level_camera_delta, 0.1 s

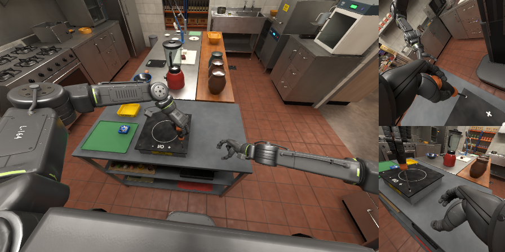R 152 549 275, -52 85 -8, -15 -1 99, 44, tips 12 11 104, 20 67 105, 5 68 105, -8 34 55, -18 33 50. L -44 468 333, 0 100 0, -86 0 51, 24, tips 12 -20 105, 20 -54 105, 5 -58 105, -9 -36 47, -18 -35 43. Base. Head 6 52. Camera 722, 0 78 62, 100 0 0

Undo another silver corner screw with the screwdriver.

R500500500500500500501t500500500i500500500m500500500r500500500l500500500 L500501500500498500485t501481495i499507498m500512495r500501500l500500500
